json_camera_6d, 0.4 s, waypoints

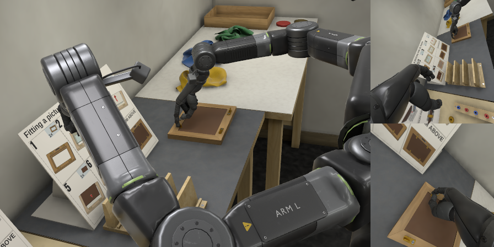R 35 -15 1398, 38 84 38, -87 19 45, 0, tips 33 78 94, 29 111 121, 5 40 64, -10 38 59, -22 38 54. L -165 40 796, 6 86 51, 27 48 -83, 59, tips 15 -10 125, 24 -84 126, 7 -84 126, -10 -41 66, -21 -39 59. Base. Camera 754, -6 -86 -51
{"right": {"position": [0.035, -0.015, 1.398], "rotation": [-0.308, 0.501, -0.809, -0.873, 0.190, 0.450], "gripper": 0.000, "thumb": [0.033, 0.078, 0.094], "index": [0.029, 0.111, 0.121], "middle": [0.005, 0.040, 0.064], "ring": [-0.010, 0.038, 0.059], "little": [-0.022, 0.038, 0.054]}, "left": {"position": [-0.165, 0.040, 0.796], "rotation": [0.959, -0.194, 0.205, 0.275, 0.478, -0.835], "gripper": 0.059, "thumb": [0.015, -0.010, 0.125], "index": [0.024, -0.084, 0.126], "middle": [0.007, -0.084, 0.126], "ring": [-0.010, -0.041, 0.066], "little": [-0.021, -0.039, 0.059]}, "base": [0.000, 0.000, 0.000]}

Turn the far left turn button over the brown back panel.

{"right": {"position": [0.049, -0.019, 1.404], "rotation": [-0.308, 0.500, -0.809, -0.871, 0.193, 0.451], "gripper": 0.000, "thumb": [0.033, 0.078, 0.094], "index": [0.029, 0.110, 0.122], "middle": [0.005, 0.040, 0.064], "ring": [-0.010, 0.038, 0.058], "little": [-0.022, 0.037, 0.054]}, "left": {"position": [-0.165, 0.040, 0.797], "rotation": [0.960, -0.194, 0.203, 0.273, 0.476, -0.836], "gripper": 0.060, "thumb": [0.015, -0.010, 0.125], "index": [0.024, -0.083, 0.126], "middle": [0.007, -0.084, 0.126], "ring": [-0.010, -0.041, 0.066], "little": [-0.022, -0.039, 0.059]}, "base": [0.000, 0.000, 0.000]}
